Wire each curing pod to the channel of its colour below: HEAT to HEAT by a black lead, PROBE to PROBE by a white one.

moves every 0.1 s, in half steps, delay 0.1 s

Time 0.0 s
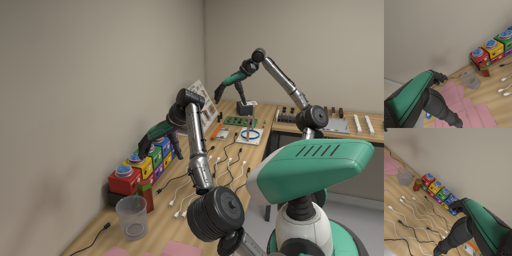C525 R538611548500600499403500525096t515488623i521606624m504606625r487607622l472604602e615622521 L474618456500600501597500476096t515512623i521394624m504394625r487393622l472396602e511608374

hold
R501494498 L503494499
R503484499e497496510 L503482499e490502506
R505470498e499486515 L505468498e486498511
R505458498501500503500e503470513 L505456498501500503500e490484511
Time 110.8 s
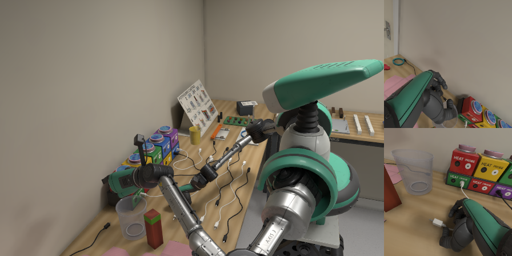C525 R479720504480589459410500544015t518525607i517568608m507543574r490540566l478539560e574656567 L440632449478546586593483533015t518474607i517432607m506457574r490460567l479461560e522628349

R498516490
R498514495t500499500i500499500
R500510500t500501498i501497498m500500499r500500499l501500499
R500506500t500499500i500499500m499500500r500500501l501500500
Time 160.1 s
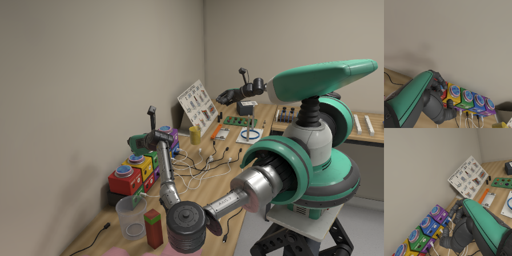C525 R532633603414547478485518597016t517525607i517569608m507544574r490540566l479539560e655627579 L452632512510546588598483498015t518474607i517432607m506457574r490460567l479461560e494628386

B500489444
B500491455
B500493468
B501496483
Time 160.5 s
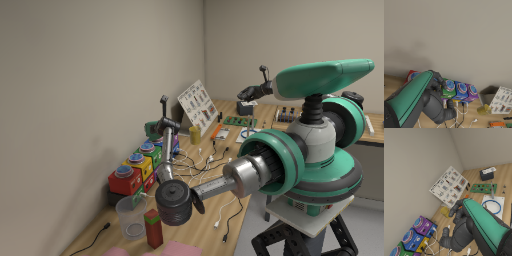C525 R557633615412546492501518598016t517525607i517569608m507544574r490540566l479539560e677627571 L464632537524546585597483482015t518474607i517432607m506457574r490460567l479461560e486628408

hold
hold
hold
hold
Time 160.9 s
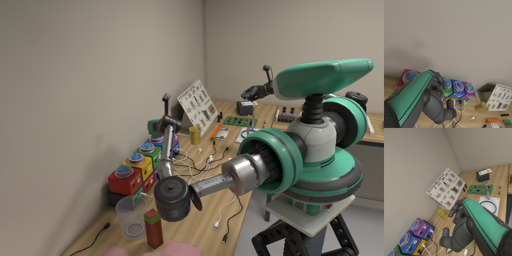C525 R560633616412547494503518598016t517525607i517569608m507544574r490540566l479539560e680627569 L465632540525546585597483481015t518474607i517432607m506457574r490460567l479461560e484628412

hold
hold
hold
hold
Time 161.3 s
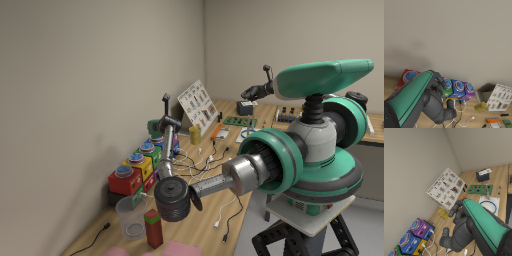C525 R560633616412547494503518598016t517525607i517569608m507544574r490540566l479539560e680627569 L465632540525546585597483481015t518474607i517432607m506457574r490460567l479461560e484628412

hold
L509486505
L521476511
L544494524495502504500
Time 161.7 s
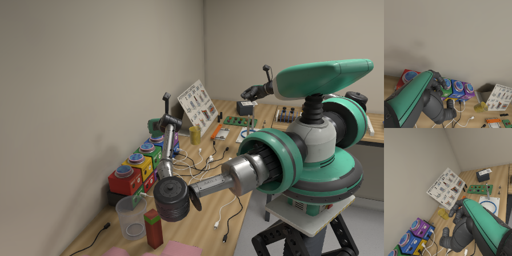C525 R560633616412547494503518598016t517525607i517569608m507544574r490540566l479539560e680627569 L466630541525546585597483481015t518474607i517432607m506457574r490460567l479461560e484629413

L564522537490504506500
L575544543490504506500
L577554544489504508500
L577556544487504507500
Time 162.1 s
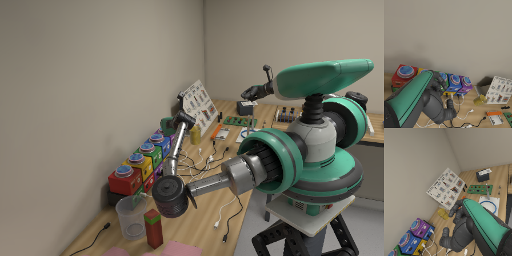C525 R560633616412547494503518598016t517525607i517569608m507544574r490540566l479539560e680627569 L480636549525552581597486479015t518474607i517432607m506457574r490460567l479461560e482634422

L575556543487506507500e499534567
L575556543489506508500e504532567
L577556544489504508500e508534572
L577558542487504507500
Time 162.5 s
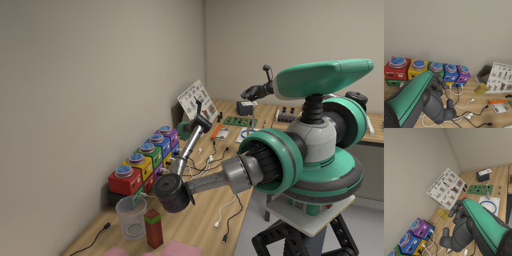C525 R560633616412547494503518598016t517525607i517569608m507544574r490540566l479539560e680627569 L496649558525561575597489477015t518474607i517432607m506457574r490460567l479461560e482642437

L575556543487504507500
L575556543489506508500
L577556544489506508500
L577558542487504507500e532522574
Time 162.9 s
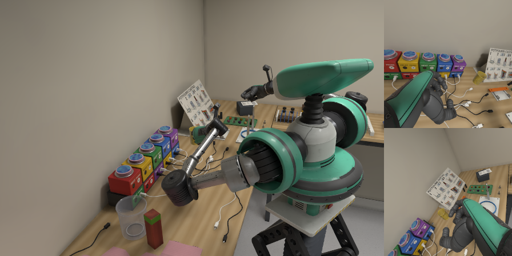C525 R560633616412547494503518598016t517525607i517569608m507544574r490540566l479539560e680627569 L512662567524569568596492474015t518474607i517432607m506457574r490460567l479461560e486650453

L576558541487504507500e535518572
L575556543489504508500e541518570
L577556544490506506500e546518568
L575556543487506507500e551516567
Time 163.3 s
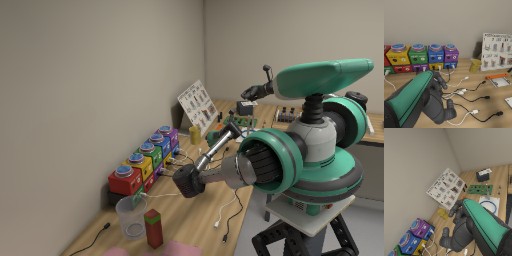C525 R560633616412547494503518598016t517525607i517569608m507544574r490540566l479539560e680627569 L528675577522576561596495471015t518474607i517432607m506457574r490460567l479461560e494654469

L575558543487504507500e557514565
L577558542489504508500e562512563
L576558541489504508500e565510558
L571562541489506508500e568510552
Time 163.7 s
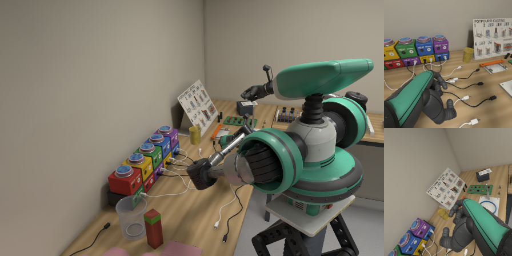C525 R560633616412547494503518598016t517525607i517569608m507544574r490540566l479539560e680627569 L545688586520582553595498468015t518474607i517432607m506457574r490460567l479461560e506658484

L567568536488506505500e569510544
L556574531488504505500e563502539
L544574524490504506500e554500530
L524568514493504505500e541508516
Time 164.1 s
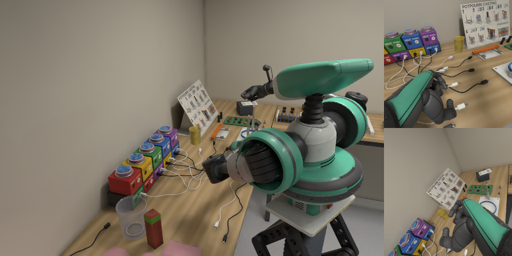C525 R560633616412547494503518598016t517525607i517569608m507544574r490540566l479539560e680627569 L558704594518588545594499465015t518474607i517432607m506457574r490460567l479461560e520659494

L511558505496502503500e527512505
L504542502
L501528498500500500500
L499514497
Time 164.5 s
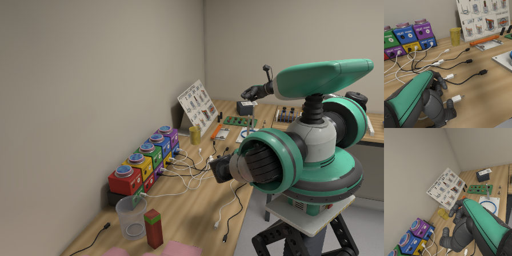C525 R560633616412547494503518598016t517525607i517569608m507544574r490540566l479539560e680627569 L560715595517589542593500464015t518474607i517432607m506457574r490460567l479461560e527661496

hold
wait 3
L500502500t500499499
L502506501t500495499i500504499m500500499r500500498l500500499
L502508501t500498500i500502500m500500499r500500499l501500500
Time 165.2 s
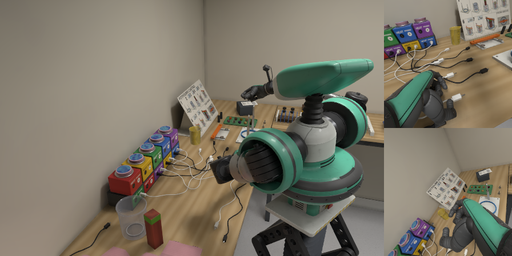C525 R560633616412547494503518598016t517525607i517569608m507544574r490540566l479539560e680627569 L560716595516589542593500464015t518474607i517432607m506457574r490460567l479461560e528662496

L502508501500502500500t500497499i500503499l500500499
L500510500t500493498i501506498m500500498r500499498l500499498
L501510498t500501500i500501500m500500501r500500501l500500501
L501508498t500497499i501505499m500500499r500500499l500500499
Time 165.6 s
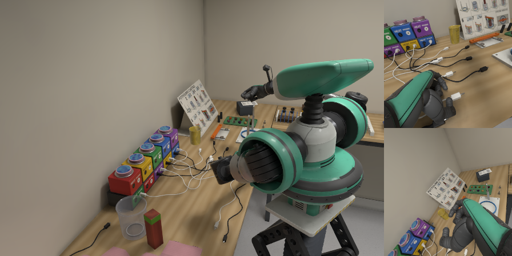C525 R560633616412547494503518598016t517525607i517569608m507544574r490540566l479539560e680627569 L560718595517589542593500463008t518469605i518436606m506457573r490460565l479461559e528662496

L502508501t500503502i500498502m500500502r500500502l500500501
L500510500t500502501r500500501
L500510500i499497501
L498510499
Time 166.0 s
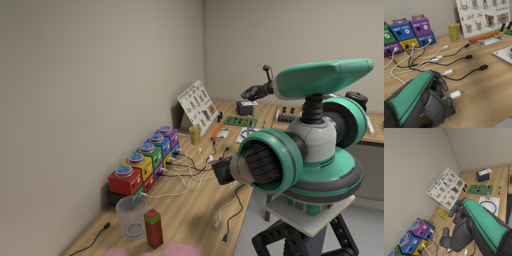C525 R560633616412547494503518598016t517525607i517569608m507544574r490540566l479539560e680627569 L561720595517589542593500463008t518470606i518437608m506457574r490460566l478461559e529663496

L500510500
L500510500
L500510500
L500512500
